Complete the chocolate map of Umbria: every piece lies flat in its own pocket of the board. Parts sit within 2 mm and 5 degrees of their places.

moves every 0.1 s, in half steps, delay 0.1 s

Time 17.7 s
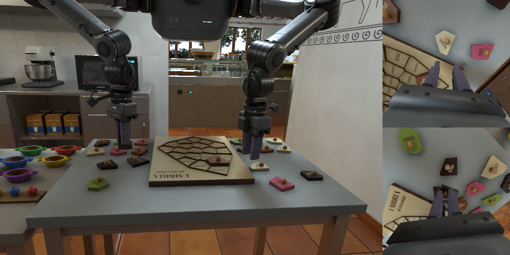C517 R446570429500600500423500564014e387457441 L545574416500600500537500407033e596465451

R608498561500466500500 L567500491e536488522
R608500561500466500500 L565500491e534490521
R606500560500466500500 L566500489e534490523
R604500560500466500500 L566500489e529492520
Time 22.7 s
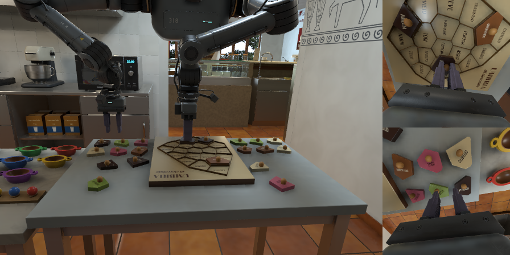C517 R420574467500600500400500491033e358461475 L492571443500600500504500400014e559471442

R459520500 L489526504
R484516497 L500518498
R496508499 L500508498
R500502500
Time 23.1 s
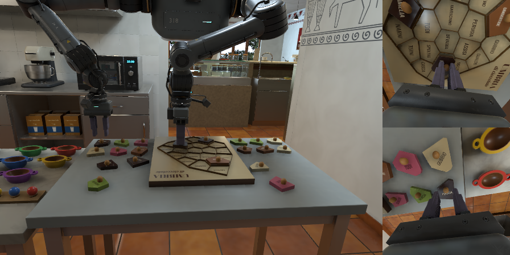C517 R409578467500600500400500491033e353459484 L488575444500600500503500400014e553474443

hold
hold
hold
R502510500 L500508500500502500500
R504522499 L500516500500504500500
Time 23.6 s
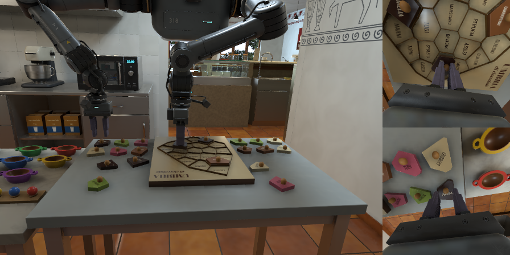C517 R409579467500600500400500491033e353459484 L488576444500600500503500400014e553474443

R502528498 L502518500
R500524500500498500478 L502516500500500500519
R500514502 L500510500
R500504500500500500500
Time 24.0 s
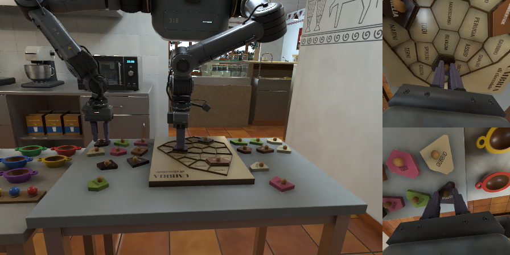C517 R410584467500600500400500490033e355462481 L488579444500600500502500400014e553476443

hold
R500500500 L500500500
hold
R500496500 L500498500
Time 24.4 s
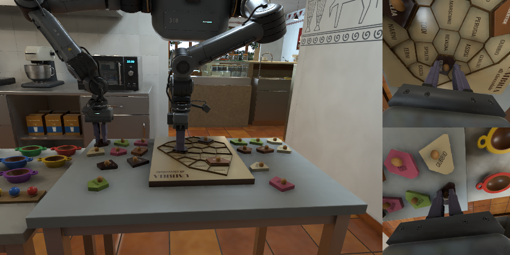C517 R410584467500600500400500490015e355462480 L488580444500600500502500400033e553476443

R502478500 L502486500
R509458498 L507472504
R535442487 L530472512
R564438476500502500500 L558480524
